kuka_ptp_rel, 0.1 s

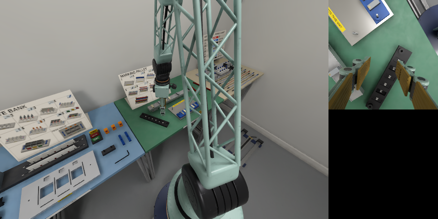R joints 19 27 134 -4 19 -65, 532 -186 105, 0 -2 -100, -76 66 -1, 64. Torso joints 146. Camera 45 162 717, 57 -41 -71, -59 -81 0

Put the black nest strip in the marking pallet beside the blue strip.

PTP_REL {A1 -2.15, A2 0.21, A3 -0.28, A4 -0.09, A5 0.13, A6 7.48}
